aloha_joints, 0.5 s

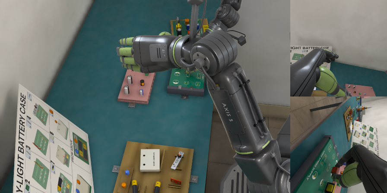R joints 85 54 -120 129 9 -30 18, 413 -102 56, 65 1 -76, -1 100 0, 7, tips 15 30 124, 16 58 126, 7 45 63, -10 42 56, -22 42 51. L joints 62 64 -10 108 90 -82 72, 467 282 462, 22 -81 -55, -96 -27 1, 96, tips 15 12 123, 21 -106 124, 4 -106 125, -13 -107 122, -28 -104 102. Torso joints 408. Base. Camera 310 992 1022, 17 -69 -71, -98 -19 -5
[1.087, 1.116, -0.179, 1.877, 1.578, -1.425, 1.249, 1.00, 0.015, 0.012, 0.123, 0.021, -0.106, 0.124, 0.004, -0.106, 0.125, -0.013, -0.107, 0.122, -0.028, -0.104, 0.102, 1.486, 0.948, -2.095, 2.253, 0.150, -0.523, 0.306, 0.07, 0.015, 0.030, 0.124, 0.016, 0.058, 0.126, 0.007, 0.045, 0.063, -0.010, 0.042, 0.056, -0.022, 0.042, 0.051, 0.408, 0.000, 0.000, 0.000]

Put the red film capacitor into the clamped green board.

[1.087, 1.117, -0.178, 1.877, 1.578, -1.424, 1.249, 1.00, 0.015, 0.012, 0.123, 0.021, -0.106, 0.124, 0.004, -0.106, 0.125, -0.013, -0.107, 0.122, -0.028, -0.104, 0.102, 1.460, 0.949, -2.089, 2.252, 0.109, -0.527, 0.325, 0.00, 0.016, 0.040, 0.122, 0.018, 0.047, 0.122, 0.007, 0.045, 0.063, -0.011, 0.043, 0.055, -0.022, 0.042, 0.050, 0.408, 0.000, 0.000, 0.000]
